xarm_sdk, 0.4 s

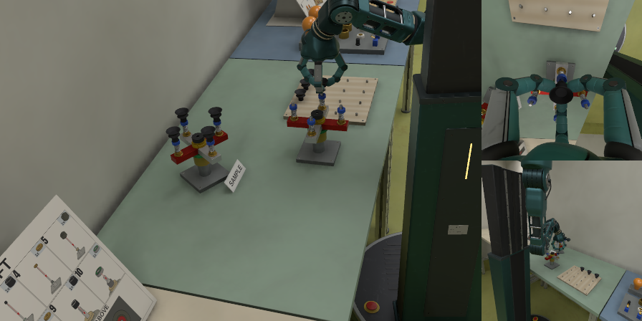R 48 323 167, 0 0 -100, -61 -79 1, 22, tips 0 -20 136, 16 9 137, -16 9 137. Base. Camera -1213 316 877, 79 15 -59, 10 -99 -12
arm.set_servo_cartesian([48.4, 323.2, 167.3, 179.7, 0.0, -37.4])
arm.set_gripper_position(126)
arm.move_thumb(0.0, -20.2, 136.2)
arm.move_index(16.1, 9.3, 136.7)
arm.move_middle(-16.4, 9.4, 136.9)
base.move(0.0, 0.0, 0.0)

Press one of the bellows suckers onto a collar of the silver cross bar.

arm.set_servo_cartesian([48.3, 323.2, 158.6, 179.8, 0.1, -37.5])
arm.set_gripper_position(40)
arm.move_thumb(0.0, -18.9, 135.6)
arm.move_index(13.5, 7.5, 135.2)
arm.move_middle(-14.0, 8.2, 135.8)
base.move(0.0, -0.1, 0.0)
